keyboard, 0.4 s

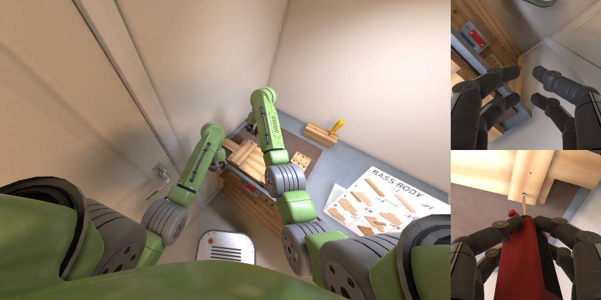R 158 608 534, 6 97 24, -93 -3 37, 10, tips 20 -11 143, 18 16 145, -18 26 146, -18 -21 145. L -44 674 348, 1 100 0, -98 1 -20, 13, tips 18 15 147, 18 -15 147, -18 -14 147, -18 14 147. Base. Camera 794, 0 83 55, 100 0 0

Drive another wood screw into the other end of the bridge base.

R> f1 w1 x10 thumb 2 1 0 index -2 1 1
